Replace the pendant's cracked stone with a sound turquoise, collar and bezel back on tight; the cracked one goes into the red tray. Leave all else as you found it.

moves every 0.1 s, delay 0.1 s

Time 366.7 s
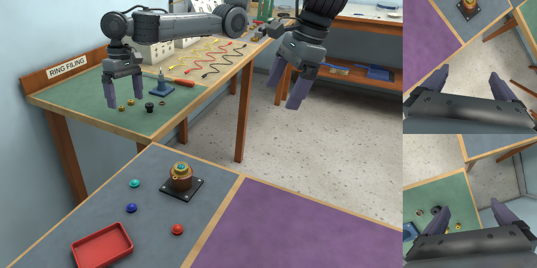C534 R441609450503599484443488419094e518562499 L542580406476597499477496597094e626495383

hold
B504500500
B515500500
B529500500
B542500500
B551500500
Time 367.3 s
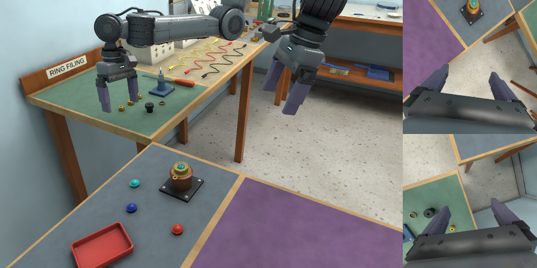C534 R437610443503599484443488419094e515562494 L538581398476597499477496597094e623495378

B557500500
B558500500
B555500500
B548500500
B538500499
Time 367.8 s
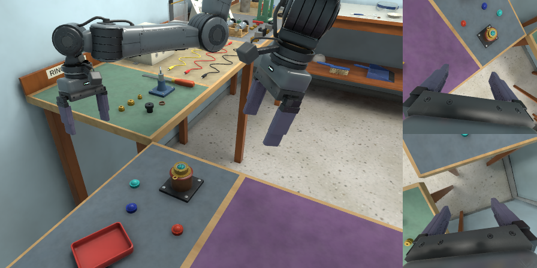C534 R422609415503599484443488419094e501562467 L523580370476597498477496597094e608495351

B525500499
B511500500
hold
hold
hold
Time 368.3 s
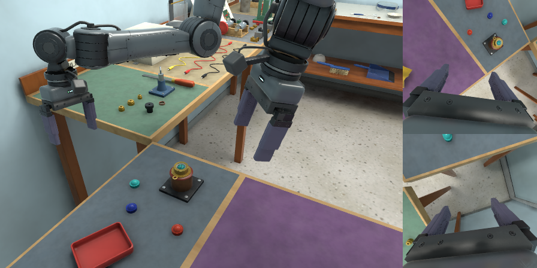C534 R418609407503599484443489419094e495562456 L519581363476597499477496597094e602495340

hold
hold
hold
B500498500
B501489500
B502476500
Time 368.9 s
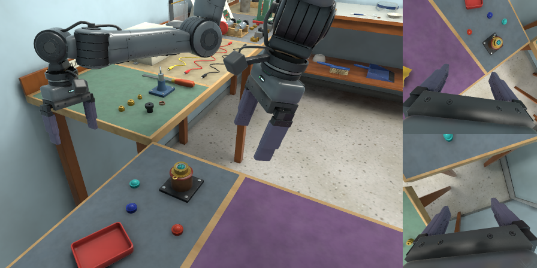C534 R418609407503599484443488419094e495562456 L519580363476597499477496597094e602495340

B504462500
B505452499
B505445499
B505441500
B505441500
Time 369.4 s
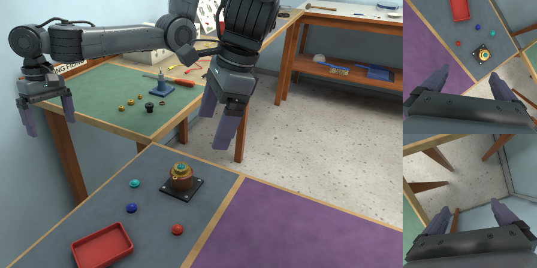C534 R397609416503599484443488419094e475562465 L498580371476597499477496597094e582495349

B505446500
B505454500
B504464500
B502476500
B501490500
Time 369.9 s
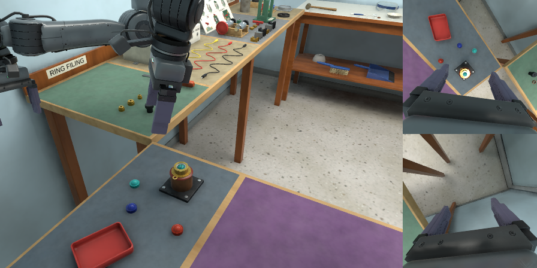C534 R371609427503599484443488419094e449562476 L472580382476597499477496597094e556495360

hold
hold
hold
hold
hold
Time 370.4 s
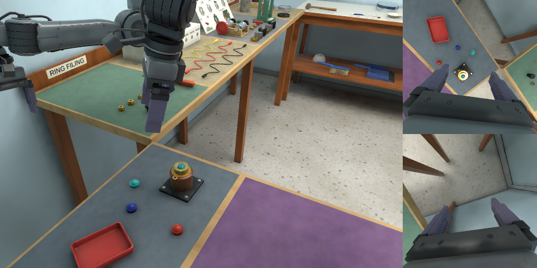C534 R369609428503599484443488419094e447562477 L470580383476597499477496597094e554495361

hold
hold
L504503501500503499468
L509506501499506498500
L515509501499510497500
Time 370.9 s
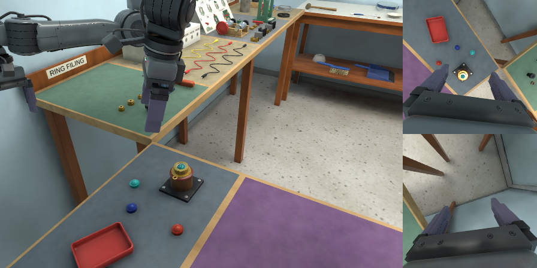C534 R369609428503599484443488419094e447562477 L471581383476597499479496598094e554495361

L518512501499514496500
L518515502498516495500
L515516502498517495500
L512517501498518495500
L510518500498518495500
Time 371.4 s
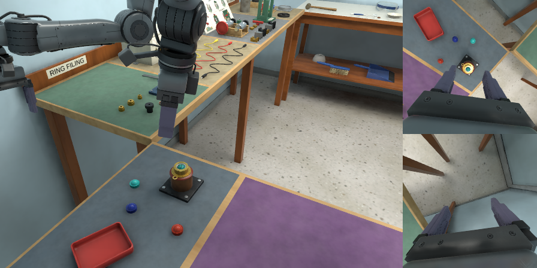C534 R369609428503599484443488419094e447562477 L479588384484599501505500600062e556496360

L508519501499517495500
L506519501499517495500
L505520500498517495500
L504521500498516495500
L503520500498514496500
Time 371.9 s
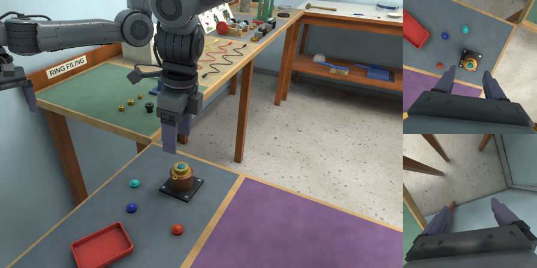C534 R369609428503599484443488419094e447562477 L484599384494600502539501592062e551498362

L502517500498511497500
L501513500499507498500
L500509500500503499500
L501505500
hold
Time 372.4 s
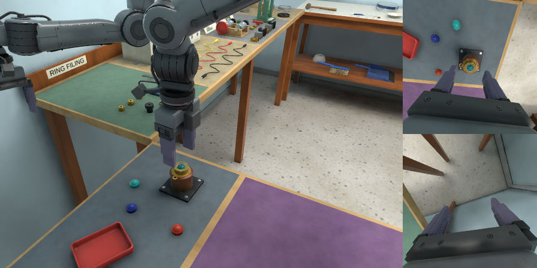C534 R369609428503599484443488419094e447562477 L485607384500600500554500584062e545501365

L500500499500500500500
hold
L500501500500500500484
L500506500
L501513500
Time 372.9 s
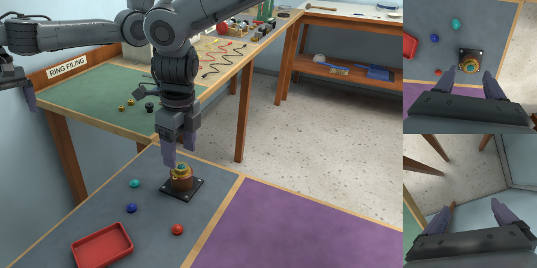C534 R369609428503599484443488419094e447562477 L485608384500600500555500584062e545502365

L501516501
L500516501
L500513500
L500509499
hold
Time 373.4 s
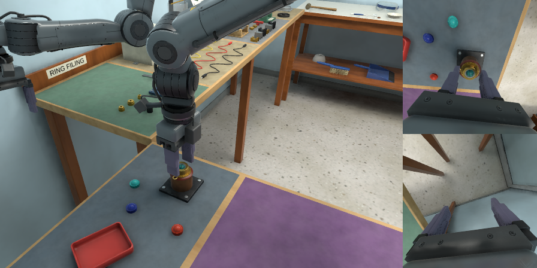C534 R369609428503599484443488419094e447562477 L485615384500600500555500584046e544506367

hold
hold
L500500500500500500475
hold
hold
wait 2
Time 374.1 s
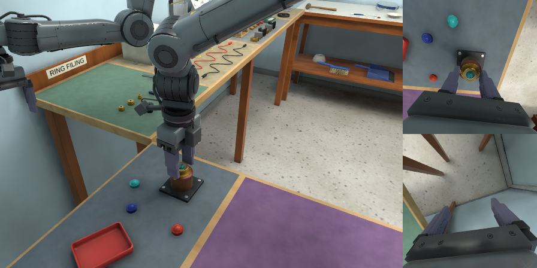C534 R369609428503599484443488419094e447562477 L485617384500600500555500584044e544507367

hold
hold
hold
L500500500500489500500
L500500500500468500500
L500500500500453500500
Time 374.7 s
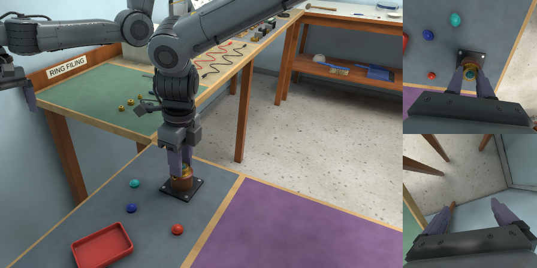C534 R369609428503599484443488419094e447562477 L485617384500600500543500590032e545507367

L500500500500449500500
L500500500500449500500
L500500500500449500500
L500500500500449500500
L500500500500450500500
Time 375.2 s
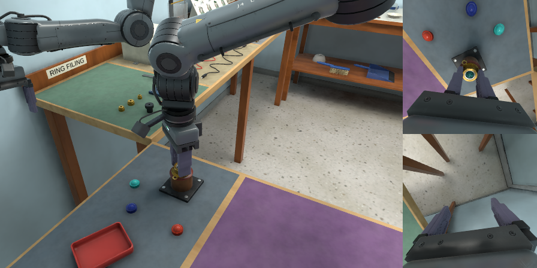C534 R369609428503599484443488419094e447562477 L485617384500600500458500591032e550516368

L500500500500450500500
L500500500500449500500
L500500500500449500500e500503501
L500500500500450500500
L500500500500449500500e499499500
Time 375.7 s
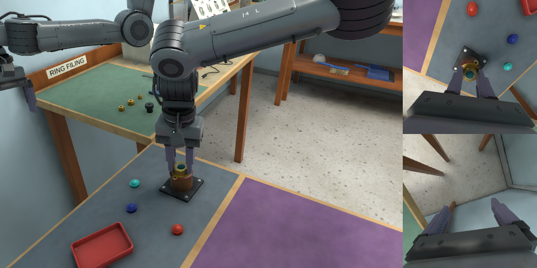C534 R369609428503599484443488419094e447562477 L485617384500600500400500507032e552522370

L500500500500449500500e498498500
L500500500500450500500e498498500
L500500500500449500500e500502501
L500500500500449500500e500500500
L500500500500449500500e501501500
